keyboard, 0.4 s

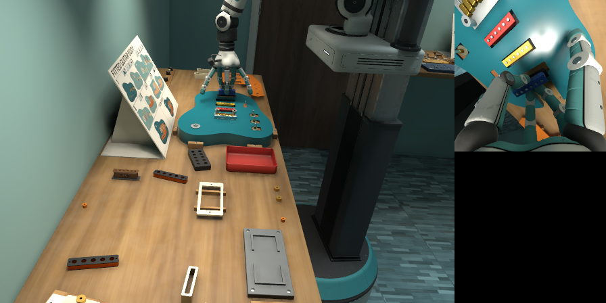R 36 518 1414, 7 99 -15, -1 15 99, 11, tips 0 -14 146, 92 -30 144, 8 11 146, -8 11 145, -89 -29 145. Base. Camera 600, 4 49 87, 100 -7 0

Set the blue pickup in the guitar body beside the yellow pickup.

> a3 f9 s3 k5 l2 x11 middle 2 -1 0 ring -1 0 1
